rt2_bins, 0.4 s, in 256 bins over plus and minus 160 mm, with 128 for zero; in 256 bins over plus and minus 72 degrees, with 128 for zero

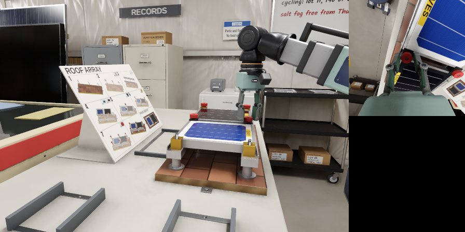R 218 476 993, 0 0 -100, -54 84 0, 34. Base. Camera -542 378 1157, 89 41 -22, 42 -91 0

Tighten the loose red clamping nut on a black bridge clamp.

0 128 128 128 128 128 213 165 128 128 128
